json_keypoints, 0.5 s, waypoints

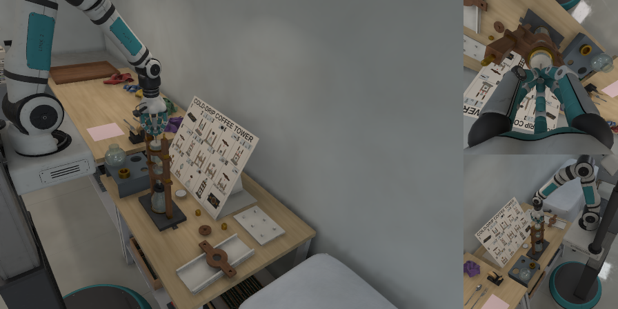R 442 99 419, 3 0 -100, 36 93 2, 8, tips 0 -13 147, 12 -4 146, 7 9 147, -7 9 147, -11 -4 147. Base. Camera 20 -925 1012, 52 66 -54, 81 -59 6
{"arm": {"points": [437.8, 98.7, 538.5, 436.7, 86.3, 418.4, 446.8, 112.2, 418.8], "thumb": [0.0, -13.3, 147.1], "index": [12.5, -4.4, 146.2], "middle": [7.1, 9.0, 147.2], "ring": [-6.5, 8.8, 147.4], "little": [-11.5, -4.1, 147.0]}, "base": [0.0, 0.0, 0.000]}

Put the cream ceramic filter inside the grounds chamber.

{"arm": {"points": [437.8, 98.8, 493.9, 438.2, 89.8, 373.8, 445.4, 108.4, 374.1], "thumb": [0.0, -0.3, 140.1], "index": [-2.0, -0.5, 137.3], "middle": [-4.1, -4.6, 136.4], "ring": [4.3, -7.0, 135.5], "little": [4.5, 2.2, 137.0]}, "base": [0.0, -0.2, 0.000]}
